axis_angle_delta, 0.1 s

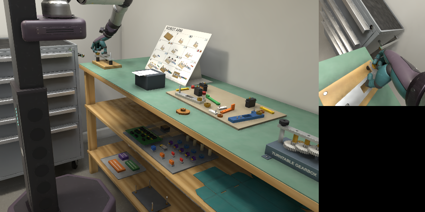R 426 473 917, 0 0 -100, -51 86 0, 19, tips 17 21 107, 18 68 105, 6 44 74, -10 40 66, -22 39 60. Base. Camera -313 -1316 1301, 53 77 -36, 83 -55 4

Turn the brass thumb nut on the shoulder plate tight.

position: 0.8 1.7 -0.2; rotation: -0.83 -0.02 0.56 0.2; gripper: 2.2; thumb: 0.0 0.0 0.0; index: -0.2 0.5 0.3; middle: 0.0 0.0 0.0; ring: 0.0 0.0 0.0; little: 0.0 0.0 0.0
base: 0.0 0.0 0.0
